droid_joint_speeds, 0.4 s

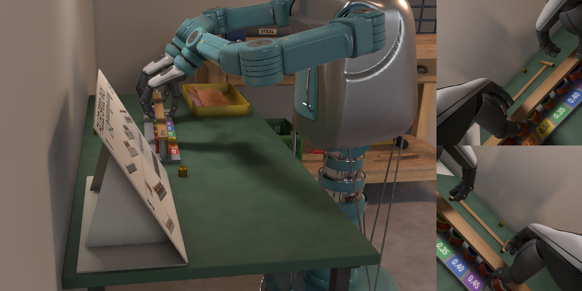R joints 87 38 -85 107 42 -76 71, 574 -138 93, 3 0 -100, 100 4 3, 39, tips 15 20 124, 21 73 125, 4 74 126. L joints 90 24 -87 101 43 -78 74, 569 43 99, 3 0 -100, -99 11 -3, 39, tips 15 -20 125, 21 -74 126, 5 -74 126. Torso joints 231. Base. Camera 690 1512 535, -18 -92 -34, -98 18 3

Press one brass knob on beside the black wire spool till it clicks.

[0.02, -0.35, 0.03, -0.52, -0.14, 0.01, 0.05, 0.59, 0.000, 0.000, 0.000, 0.000, 0.000, 0.000, 0.000, 0.000, 0.000, 0.03, 0.28, 0.02, 0.31, -0.04, -0.37, 0.43, 0.59, 0.000, 0.000, 0.000, 0.000, 0.000, 0.000, 0.000, 0.000, 0.000, -0.002, 0.000, 0.000, 0.000]
